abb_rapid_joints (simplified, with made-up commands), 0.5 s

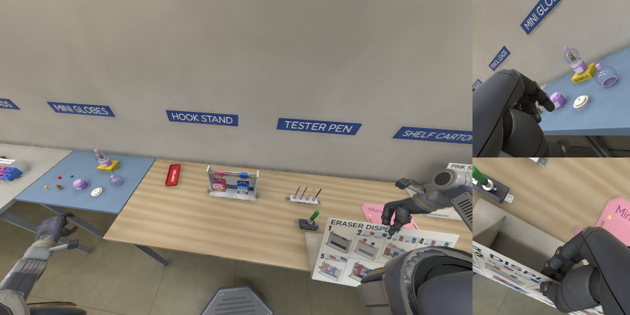R joints 94 74 -89 65 81 -89 -8, 279 -568 251, -59 31 -75, 73 -21 -65, 0, tips 14 39 123, 21 51 124, 6 52 125, -10 40 58, -21 40 53. L joints -88 -51 86 39 2 26 54, 451 677 147, 54 20 -82, -76 -29 -57, 25, tips 15 -19 125, 15 -74 125, 6 -43 75, -10 -40 66, -21 -39 60. Torso joints 787. Base. Camera 113 -7 830, 70 -6 -71, -8 -100 0
T_ROB_R: MoveAbsJ [94.3,74.1,-89.1,65.0,80.6,-89.0,-8.1], v10, fine, tool0;
T_ROB_R: g_MoveTo 0.0;
T_ROB_R: Set_thumb [14.3,39.5,123.3];
T_ROB_R: Set_index [21.2,51.1,124.3];
T_ROB_R: Set_middle [5.8,52.2,125.1];
T_ROB_R: Set_ring [-9.5,40.3,58.4];
T_ROB_R: Set_little [-21.1,40.1,52.9];
T_ROB_L: MoveAbsJ [-87.6,-51.3,85.9,38.9,1.8,25.8,54.0], v10, fine, tool0;
T_ROB_L: g_MoveTo 25.2;
T_ROB_L: Set_thumb [15.2,-18.5,124.9];
T_ROB_L: Set_index [15.2,-74.1,125.4];
T_ROB_L: Set_middle [5.9,-43.4,74.7];
T_ROB_L: Set_ring [-9.8,-40.1,66.3];
T_ROB_L: Set_little [-21.2,-38.7,59.7];
Set_torso [787.1];
Set_base [0.0,0.0,0.0];

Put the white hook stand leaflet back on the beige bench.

T_ROB_R: MoveAbsJ [97.9,75.9,-89.3,77.0,82.1,-91.6,0.6], v100, fine, tool0;
T_ROB_R: Set_thumb [19.7,75.4,102.4];
T_ROB_R: Set_index [19.0,34.2,115.6];
T_ROB_R: Set_middle [4.3,33.2,113.4];
T_ROB_R: Set_ring [-10.4,41.1,57.2];
T_ROB_R: Set_little [-20.9,40.7,51.8];
T_ROB_L: MoveAbsJ [-87.7,-51.4,85.9,38.8,1.8,25.9,54.0], v10, fine, tool0;
T_ROB_L: g_MoveTo 25.0;
T_ROB_L: Set_thumb [15.1,-18.8,124.9];
T_ROB_L: Set_index [14.3,-74.0,125.6];
T_ROB_L: Set_middle [5.8,-43.4,74.8];
T_ROB_L: Set_ring [-9.9,-39.9,66.7];
T_ROB_L: Set_little [-20.6,-38.6,59.1];
Set_base [0.1,-0.1,0.0];
